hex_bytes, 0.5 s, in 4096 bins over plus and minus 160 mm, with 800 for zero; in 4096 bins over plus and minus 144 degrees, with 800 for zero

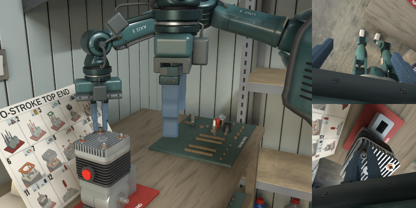R -143 296 782, 0 100 -1, 97 1 25, 12. L 29 157 465, 0 100 0, 17 0 99, 110. Base. Camera 516, 0 29 96, 100 0 0

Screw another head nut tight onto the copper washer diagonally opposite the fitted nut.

8018058058057FEAD4FF2800800800800800800000800800800
